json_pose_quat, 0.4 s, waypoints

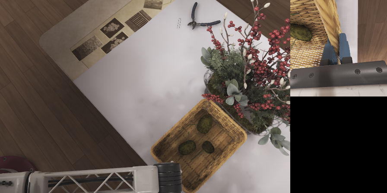R 1021 -736 113, 11 3 -99, -99 -2 -11, 8. Camera 974 -725 1124, 18 28 -94, 75 -66 -5
{"arm": {"position": [1.021, -0.736, 0.113], "rotation": [0.051, -0.713, 0.699, -0.030], "gripper": 0.008}}

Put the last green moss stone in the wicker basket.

{"arm": {"position": [1.041, -0.736, 0.115], "rotation": [0.055, -0.718, 0.693, -0.032], "gripper": 0.000}}
